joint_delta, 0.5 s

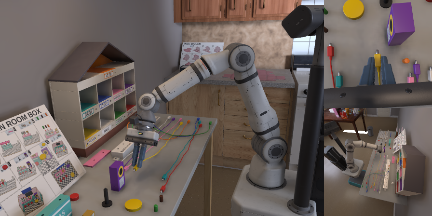R joints -33 17 104 36 48 -85, 470 379 63, -1 51 -86, 99 9 4, 11. Torso joints 318. Base. Camera -14 1152 562, 42 -86 -31, -90 -43 -3

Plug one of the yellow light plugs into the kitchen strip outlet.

R482493408175587546489 B500500500
